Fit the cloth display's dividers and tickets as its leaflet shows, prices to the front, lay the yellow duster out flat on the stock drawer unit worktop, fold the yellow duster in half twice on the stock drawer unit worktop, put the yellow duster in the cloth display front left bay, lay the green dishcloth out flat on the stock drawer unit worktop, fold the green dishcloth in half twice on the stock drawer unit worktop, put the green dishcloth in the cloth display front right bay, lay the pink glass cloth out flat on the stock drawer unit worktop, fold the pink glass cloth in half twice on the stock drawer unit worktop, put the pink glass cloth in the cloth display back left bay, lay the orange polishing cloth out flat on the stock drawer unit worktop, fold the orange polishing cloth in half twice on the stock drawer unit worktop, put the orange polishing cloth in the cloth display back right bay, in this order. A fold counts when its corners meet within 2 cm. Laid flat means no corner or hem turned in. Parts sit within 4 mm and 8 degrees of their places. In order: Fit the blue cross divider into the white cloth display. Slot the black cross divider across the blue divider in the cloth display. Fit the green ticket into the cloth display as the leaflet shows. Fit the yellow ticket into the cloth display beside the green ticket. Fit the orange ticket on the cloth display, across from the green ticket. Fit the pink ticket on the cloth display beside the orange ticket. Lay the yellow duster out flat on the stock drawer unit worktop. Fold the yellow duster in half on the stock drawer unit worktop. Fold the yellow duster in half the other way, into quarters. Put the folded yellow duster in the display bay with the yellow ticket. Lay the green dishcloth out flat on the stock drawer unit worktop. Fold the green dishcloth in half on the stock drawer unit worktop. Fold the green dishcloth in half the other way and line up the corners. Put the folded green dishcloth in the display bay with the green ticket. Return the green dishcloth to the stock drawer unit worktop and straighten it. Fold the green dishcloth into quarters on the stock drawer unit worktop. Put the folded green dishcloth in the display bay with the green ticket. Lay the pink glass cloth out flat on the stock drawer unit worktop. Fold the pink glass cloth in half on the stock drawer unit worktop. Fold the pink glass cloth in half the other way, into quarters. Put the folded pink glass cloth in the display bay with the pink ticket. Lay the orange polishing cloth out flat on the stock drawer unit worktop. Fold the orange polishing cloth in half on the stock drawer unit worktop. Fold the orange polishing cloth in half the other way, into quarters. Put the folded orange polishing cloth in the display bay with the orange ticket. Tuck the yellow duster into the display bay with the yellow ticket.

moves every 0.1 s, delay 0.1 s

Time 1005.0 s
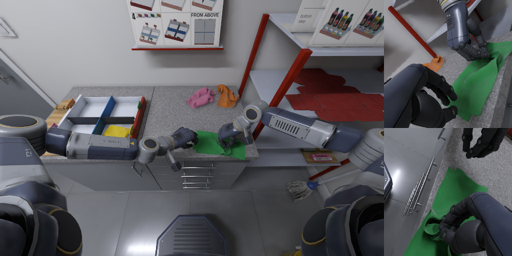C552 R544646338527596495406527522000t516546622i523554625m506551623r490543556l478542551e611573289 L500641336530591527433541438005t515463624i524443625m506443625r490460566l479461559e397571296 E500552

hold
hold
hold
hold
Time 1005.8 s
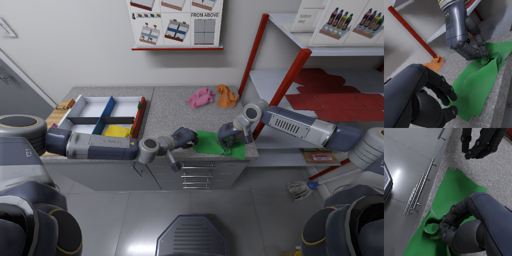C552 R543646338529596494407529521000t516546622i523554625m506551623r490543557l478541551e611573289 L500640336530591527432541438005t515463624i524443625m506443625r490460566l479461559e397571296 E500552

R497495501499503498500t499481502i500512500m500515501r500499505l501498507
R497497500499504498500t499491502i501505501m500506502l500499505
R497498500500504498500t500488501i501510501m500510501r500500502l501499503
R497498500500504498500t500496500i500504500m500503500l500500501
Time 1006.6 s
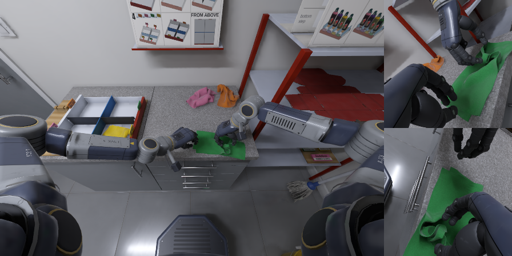C552 R542643339533594490410534528046t515517625i524578626m506578626r490541566l479539560e609570293 L500641336530591527433541438005t515463624i524443625m506443625r490460566l479461559e397571296 E500552

hold
hold
L503502498500499500500
L506505498500498500500
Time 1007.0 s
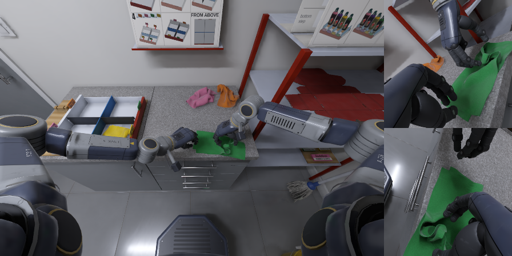C552 R542643339533594490410534528056t515511625i524582626m506582625r490540566l479539560e609570293 L501641336530591527433541438005t515463624i524443625m506443625r490460566l479461559e397571296 E500552

L509508497500496500500
L511510497500495500500
L512511496500496500500
L512511497500496500500
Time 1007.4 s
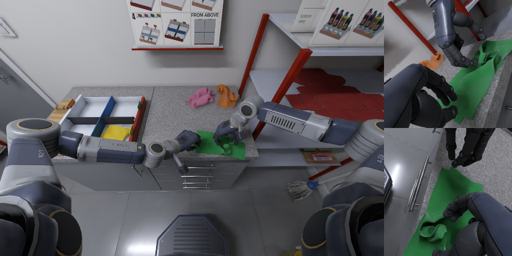C552 R542643339533594490410534528056t515511625i524582626m506582625r490540566l479539560e609570293 L505645335528591529437540434005t515463624i524443625m506443625r490460566l479461559e402578298 E500552

L510513497501496500500
L506514498
L503511498500499500500e505509500
L500507499e503504501
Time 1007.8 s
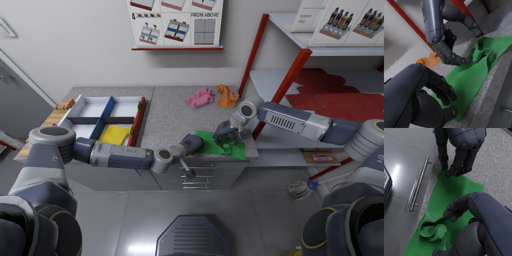C552 R542643339533594490410534528056t515511625i524582626m506582625r490540566l479539560e609570293 L509651335527591530439541432005t515463624i524443625m506443625r490460566l479461559e406585298 E500552

L500504499e501502500
hold
hold
hold
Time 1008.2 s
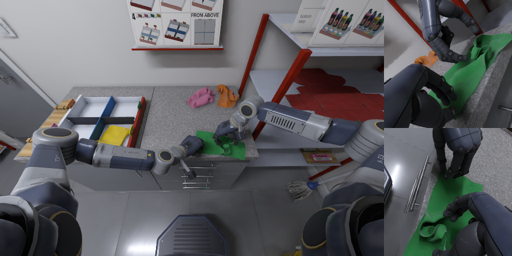C552 R542644339533594490410534528056t515511625i524582626m506582625r490540566l479539560e609570293 L509652335527591530439541432005t515463624i524443625m506443625r490460566l479461559e406586298 E500552

hold
hold
L500499500
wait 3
L500500499
L500502499
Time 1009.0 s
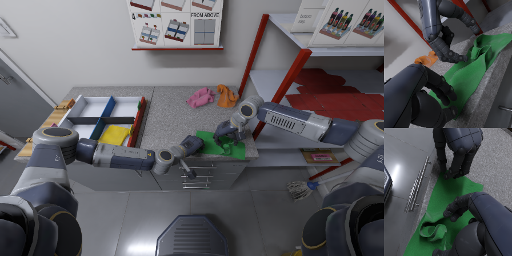C552 R542644339533594490410534528056t515511625i524582626m506582625r490540566l479539560e609570293 L509652335527591530439541432005t515463624i524443625m506443625r490460566l479461559e406586298 E500552

L500503499
L500503499
L499503499
L499503499
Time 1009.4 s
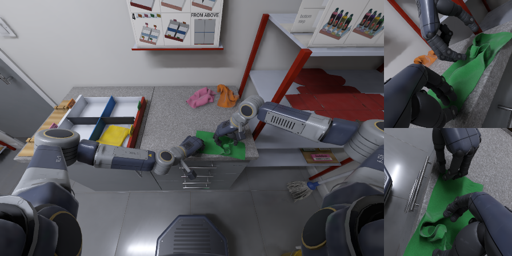C552 R542644339533594490410534528056t515511625i524582626m506582625r490540566l479539560e609570293 L509654335527591530439541432005t515463624i524443625m506443625r490460566l479461559e406587298 E500552

L500502499
hold
L500501499t500501501
hold
Lt500502501
L499502499
R500501499500499501500 Lt500503501
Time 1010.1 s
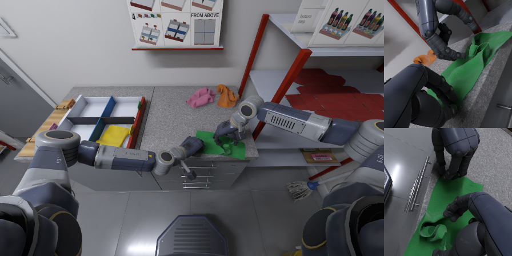C552 R542644339533594490410534528056t515511625i524582626m506582625r490540566l479539560e609570293 L509654335527591530439541432003t515461624i524443625m506443625r490460566l479461559e406588298 E500552

R500503499500497502500 Lt499504501
R501505499501495503500 L500503500t499505501
R501507499501494505500
R502509499501493506500 Lt499506502
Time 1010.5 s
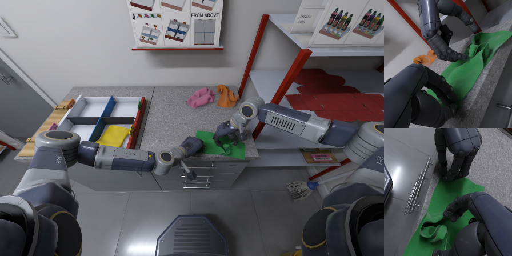C552 R542645339530595492408531523056t515511625i524582626m506582625r490540566l479539560e610574291 L509654335527591530439541432002t515460624i524443625m506443625r490460566l479461559e406588298 E500552

R502509499502493505500e503509493 Lt499507502
R502509499502495503500e502506495 Lt499508502
R504508499e501505497
R505506499e501504497 Lt499508502
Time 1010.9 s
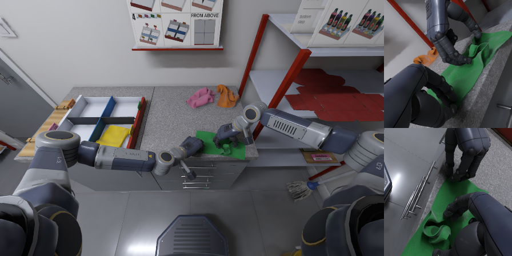C552 R543650339524597497404524516056t515511625i524582626m506582625r490540566l479539560e611577289 L509655335527591530439541432003t515461624i524443625m506443625r490460566l479461559e406588298 E500552

R507503498499500500500e502502496 Lt499509502
R509501498e503501495
R509500498e504500495 Lt499509502
R509498499e504499495 Lt499510502
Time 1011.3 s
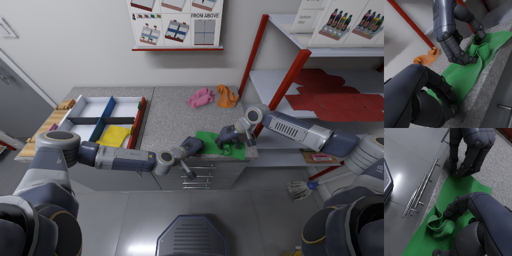C552 R545651339524597496404525516056t515511625i524582626m506582625r490540566l479539560e612578287 L509655335527591530439541432003t515461624i524443625m506443625r490460566l479461559e406588298 E500552

R509497499e504498495
R509496498
R508495497 Lt499511502
R506495498
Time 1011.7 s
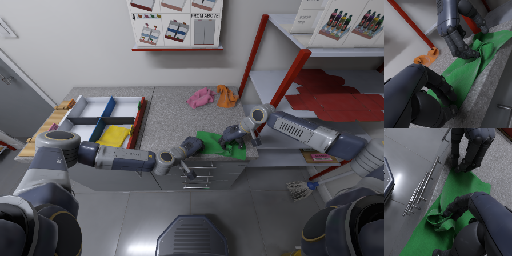C552 R549651338524597496404524516056t515511625i524582626m506582625r490540566l479539560e614577284 L509655335527591530439541432004t515462624i524443625m506443625r490460566l479461559e406588298 E500552

R505496498
R503497499
Lt499511502
Lt499512503
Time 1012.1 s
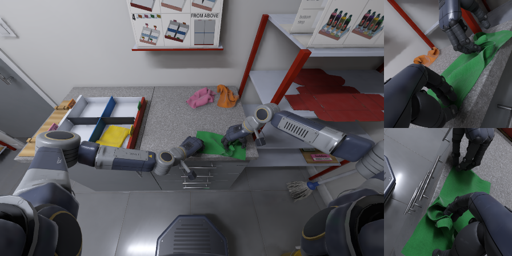C552 R552649338524597496404525516056t515511625i524582626m506582625r490540566l479539560e615576283 L509655335527591530439541432004t515462624i524443625m506443625r490460566l479461559e406588298 E500552

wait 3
Lt499513502
L499503499
R499500500
L499503498
hold
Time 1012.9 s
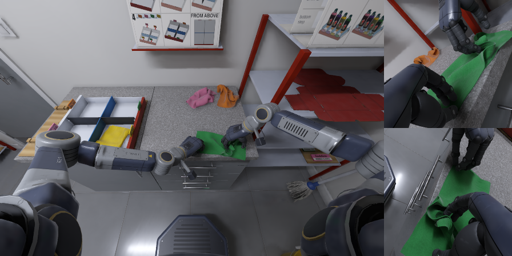C552 R552649338524597496404525516056t515511625i524582626m506582625r490540566l479539560e615577283 L509654335527591531439541432005t515463624i524443625m506443625r490460566l479461559e406588298 E500552

Lt498512503
Rt500501500i500499500m500499500
R501500498
R503501498 Lt499513502
R505502499t500506500i499498500m500498500r500500499l500500499
R507502499t500503500i500497500m500498500r500501500l501500500
